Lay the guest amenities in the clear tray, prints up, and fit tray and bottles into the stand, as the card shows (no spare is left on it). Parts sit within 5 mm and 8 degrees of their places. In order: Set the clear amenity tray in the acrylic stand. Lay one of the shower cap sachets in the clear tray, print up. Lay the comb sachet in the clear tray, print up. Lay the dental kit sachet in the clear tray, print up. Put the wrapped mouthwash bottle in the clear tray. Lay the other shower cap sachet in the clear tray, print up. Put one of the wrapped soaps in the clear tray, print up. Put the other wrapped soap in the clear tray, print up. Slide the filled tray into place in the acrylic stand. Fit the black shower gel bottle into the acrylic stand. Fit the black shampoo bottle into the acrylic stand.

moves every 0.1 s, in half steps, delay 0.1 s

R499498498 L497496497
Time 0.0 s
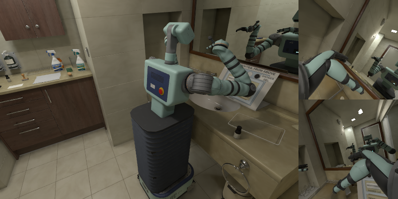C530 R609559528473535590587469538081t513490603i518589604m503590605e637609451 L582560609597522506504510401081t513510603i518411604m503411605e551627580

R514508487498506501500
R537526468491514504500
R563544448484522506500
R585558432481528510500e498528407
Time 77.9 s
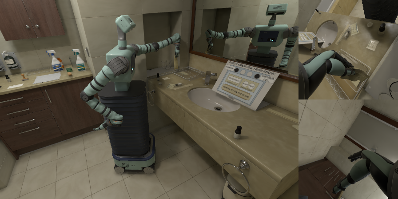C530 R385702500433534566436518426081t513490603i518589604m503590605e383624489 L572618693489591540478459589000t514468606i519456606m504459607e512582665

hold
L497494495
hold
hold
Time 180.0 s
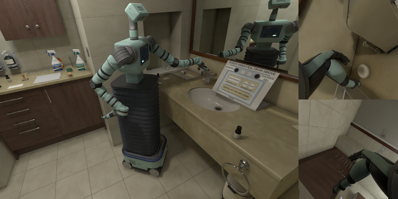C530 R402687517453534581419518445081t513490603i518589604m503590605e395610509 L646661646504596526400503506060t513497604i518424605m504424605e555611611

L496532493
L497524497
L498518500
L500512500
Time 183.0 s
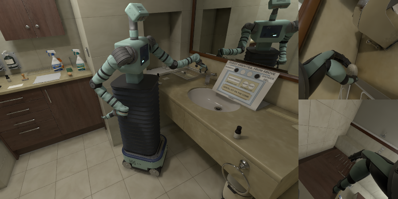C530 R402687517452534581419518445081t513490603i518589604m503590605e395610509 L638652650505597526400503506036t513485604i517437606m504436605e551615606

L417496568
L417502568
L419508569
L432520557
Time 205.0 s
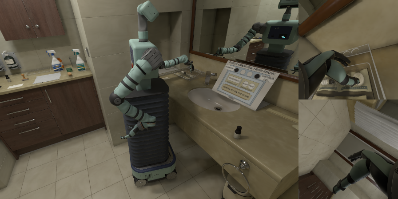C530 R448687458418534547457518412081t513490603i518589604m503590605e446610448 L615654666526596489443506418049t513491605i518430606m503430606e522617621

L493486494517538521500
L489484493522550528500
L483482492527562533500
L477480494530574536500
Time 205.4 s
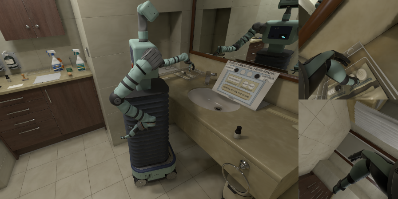C530 R448687458418534547457518412081t513490603i518589604m503590605e446610448 L612652665506600498419504442049t513491605i518430606m503430606e522614625

L470478495531584541500
L466476498534594546500e496462542
L462474503534604546500e493458544
L457474506532612545500e492458541
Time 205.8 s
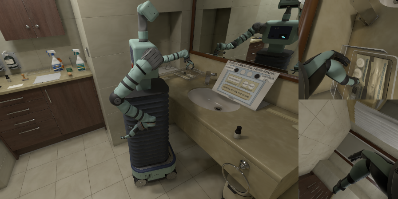C530 R448687458418534547457518412081t513490603i518589604m503590605e446610448 L605647665484594529402482504049t513491605i518430606m503430606e521608633

L454474509530618545500e490458539
L454474511524620543500e491456537
L454474511518620542500e489456534
L456476512513618538500e488456532
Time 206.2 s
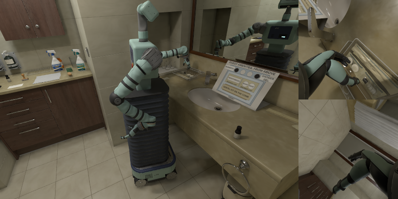C530 R448687458418534547457518412081t513490603i518589604m503590605e446610448 L596642668497580560450447569049t513491605i518430606m503430606e518599642

L456478510508614535500e486458530
L457480508501606531500e487460526
L459482506495596528500e488462522
L462484503492586523500e487464519
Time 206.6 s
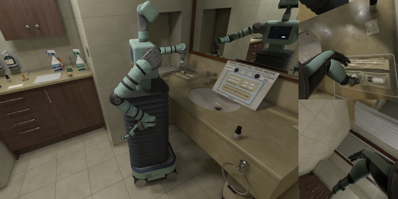C530 R448687458418534547457518412081t513490603i518589604m503590605e446610448 L587638670529580553530440574049t513491605i518430606m503430606e515590648

L467488502489574518500e488472516
L471488501488562514500e489478512
L478490499491546512500e494484507
L484492496494530509500e497490503
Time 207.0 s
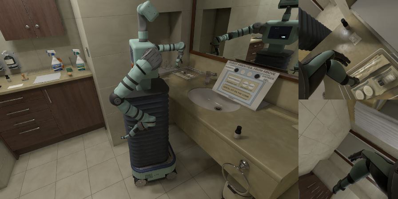C530 R448687458418534547457518412081t513490603i518589604m503590605e446610448 L580636670540587528571451551049t513491605i518430606m503430606e512584652

L492494498497516503500e497492503
hold
hold
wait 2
R500500498 L499500498
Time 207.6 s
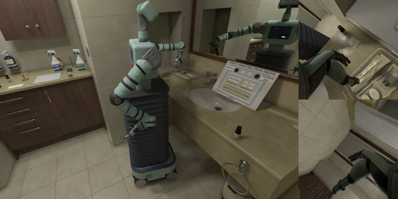C530 R448687458418534547457518412081t513490603i518589604m503590605e446610448 L579635670541589522577454543049t513491605i518430606m503430606e511582653

R499510498e500512500 L499512498e501512502
R498526500e502526500 L500528498500500502500e503526505
R500540500e505538497 L502542499e502538507
R500544498e510542494 L502546499e500540508
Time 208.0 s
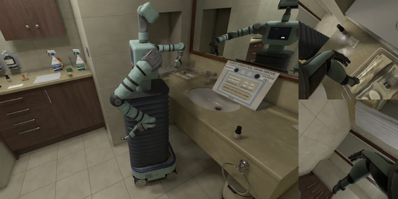C530 R447690458418534547457518412081t513490603i518589604m503590605e447613448 L578639670540589521578455544049t513491605i518430606m503430606e511585653

R500544498e510542494 L500544498e498540508
R500538498e507536496 L500534498e498534510
R500526498e502526499 L500518498e498522510
R500510498 L499500498
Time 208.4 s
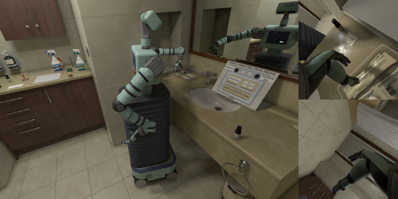C530 R447700458418534547457518412081t513490603i518589604m503590605e449622447 L579650670540589521578455544049t513491605i518430606m503430606e511594655

hold
hold
hold
hold
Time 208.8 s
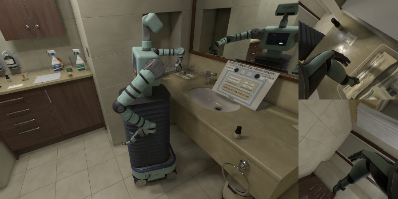C530 R448702458418534547457518412081t513490603i518589604m503590605e449624447 L579650670540589521578455544049t513491605i518430606m503430606e511595656

L506518500500500502500t500497500i500503500m500505500
L511534499499500506500t500491500i500509500m500510500
L509522496499500506500t500489500i500511500m500513500
L503506497t500489499i500511499m500506499
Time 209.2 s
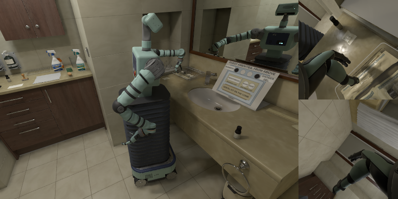C530 R447702458418534547457518412081t513490603i518589604m503590605e449624447 L580654670538590521579457544043t513489605i518433606m503434606e514597654

Lt500496499m500506499
Lt500496500i500504500
Lt500499500i500501500m500502500
Lt500494499i500503500m500502500
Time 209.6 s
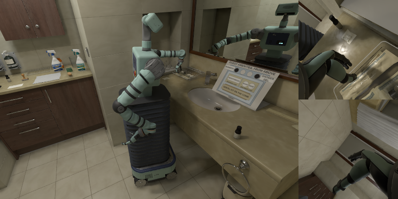C530 R448702458418534547457518412081t513490603i518589604m503590605e449624447 L580656670537591520579458544024t513480604i518444605m503443605e515598654

L500498498t500499500i499500500m501500500
L500510498t500496499i500502499m500501499
L498524500t500501500i500499500m500500501
L499534498500500498500m500500501
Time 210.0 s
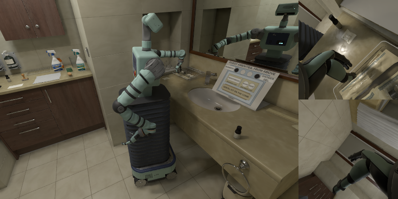C530 R448702458418534547457518412081t513490603i518589604m503590605e449624447 L580657670537591520579458544019t513477604i517445605m504444605e515598653

L499538498
L499532498503500497500
L499526498m500500499
L499518498501500496500
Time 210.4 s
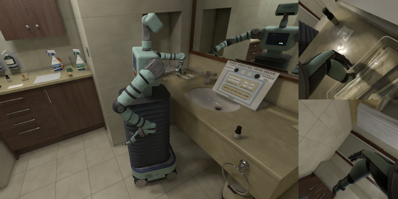C530 R448702458418534547457518412081t513490603i518589604m503590605e449624447 L580665670539590521578456544020t513477604i518445605m504444606e515603652

L500512498
L500506498
hold
L499496498
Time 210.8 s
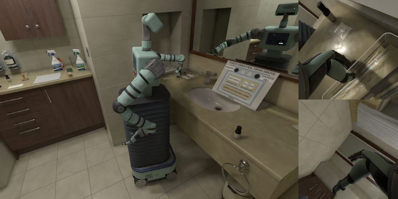C530 R447702458418534547457518412081t513490603i518589604m503590605e449624447 L580669670540589521578455544020t513477604i518445605m504444605e514605651

hold
hold
Lt500496500i500504500m500504500
hold
Li500504500m500504500
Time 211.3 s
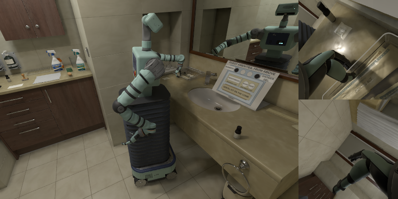C530 R447702458418534547457518412081t513490603i518589604m503590605e449624447 L580669670540589521578455544017t513476604i518446605m504446605e514605651

Lt500497500i500504500m500504500
Lt500497500i500504500m500504500
Li500504500m500504500
Lt500497500i500504500m500505500
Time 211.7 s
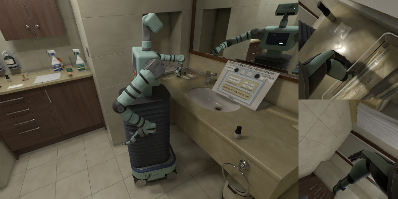C530 R448702458418534547457518412081t513490603i518589604m503590605e449624447 L580669670540589521578455544008t513472604i518451605m504451605e514605651

Lt500497500i500504500m500505500
Lt500497500i500505500m500505500
Lt500497500i500505500m500504500
Lt500493498i499505498m500502499
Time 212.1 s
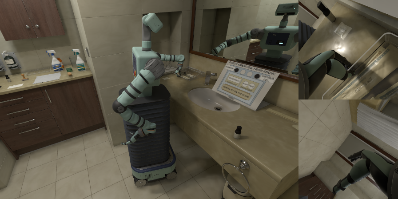C530 R448702458418534547457518412081t513490603i518589604m503590605e449624447 L580669670540589521578455544002t513470604i518455606m504455606e514605651

Lt502481492i499512494m500506496
Lt504470484i498518489m501509494
Lt504471484i498518489m501510494
Lt504471484i497519489m501511494
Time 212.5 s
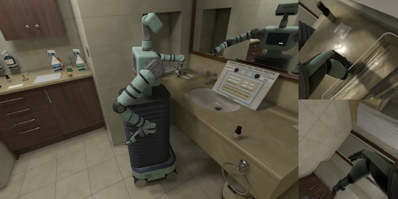C530 R448702458418534547457518412081t513490603i518589604m503590605e449624447 L580669670540589521578455544000t513467603i519457605m504456605e514605651

Lm499512494
hold
Lm498512493
hold
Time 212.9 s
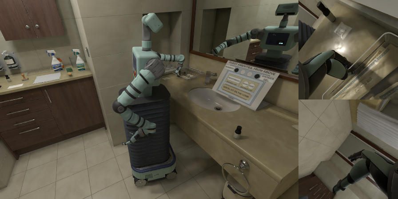C530 R448702458418534547457518412081t513490603i518589604m503590605e449624447 L580669670540589521578455544000t513466603i518457605m504456605e514605651

hold
hold
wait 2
L506496501
L513496505502502500500
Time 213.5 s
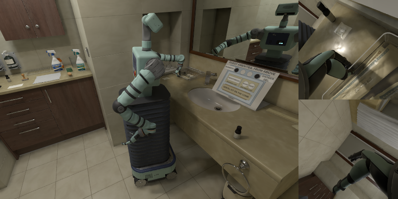C530 R448702458418534547457518412081t513490603i518589604m503590605e449624447 L580669670540589521578455544000t513466603i518457605m503456605e514605651

L520496509
L526496513500502500500
L526496513500504500500
L524496510
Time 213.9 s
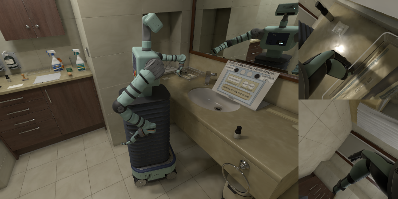C530 R447702458418534547457518412081t513490603i518589604m503590605e449624447 L584669672540589521578455542000t513466603i518457605m503456605e520605649

L522496510502502499500
L517496506
L508496502
L502496500
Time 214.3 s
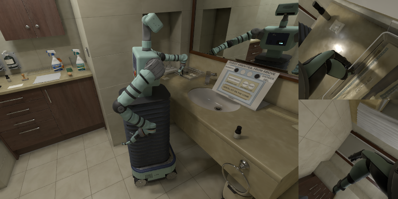C530 R448702458418534547457518412081t513490603i518589604m503590605e449624447 L589669674541589520579454541000t513466603i518457605m503456605e527604645

L500496500500500500500
hold
hold
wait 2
L499496498500502500500
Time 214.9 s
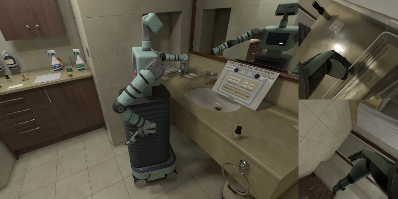C530 R448702458418534547457518412081t513490603i518589604m503590605e449624447 L590669675541589520579454541000t513466603i518457605m503456605e527604645

L499496498500506500500
L498496500500506500500
L498496500500504500500
hold
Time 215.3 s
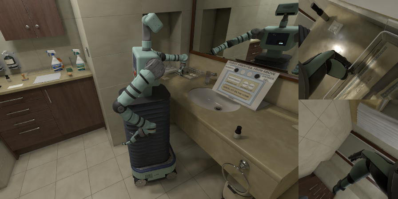C530 R448702458418534547457518412081t513490603i518589604m503590605e449624447 L590669675542589519580454538000t513466603i518456605m503457605e527604645

L500496498500502500500
hold
hold
Lt504473485i498520489m501512492
hold
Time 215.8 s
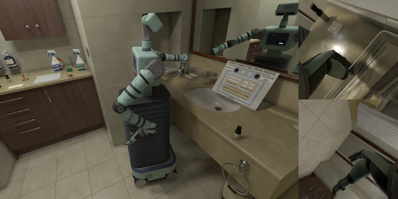C530 R448702458418534547457518412081t513490603i518589604m503590605e449624447 L590669675542589518581454537000t513466603i518456605m503457605e527604645

hold
hold
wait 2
Lt503476488i499518490m499512493
Lt501488495i499509496m499505497
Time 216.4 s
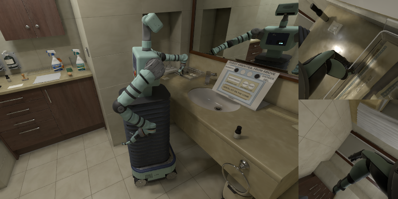C530 R448702458418534547457518412081t513490603i518589604m503590605e449624447 L590669675542589518581454537000t514466603i517456605m506457605e527604645

Lt500501500i500499500m501500500
L499496498m502499500
Lt500501500i501499500m501498500
Lt500501500i500498500m501498500
Lt500503500i500496500m501496500
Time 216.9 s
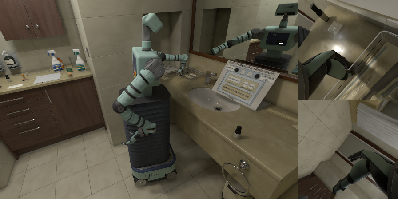C530 R448702458418534547457518412081t513490603i518589604m503590605e449624447 L590669675542589518581454537002t513469604i518454605m505454605e527604645

Lt500508500i500492500m500492500
Lt500509501
Lt500505501m498495500
hold
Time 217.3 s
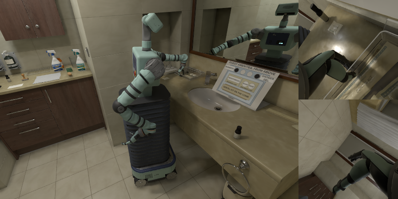C530 R448702458418534547457518412081t513490603i518589604m503590605e449624447 L590669675542589518581454537017t513476604i518447605m506447605e527604645

Lt500499500i500499500m498499500
hold
hold
hold
L497490497
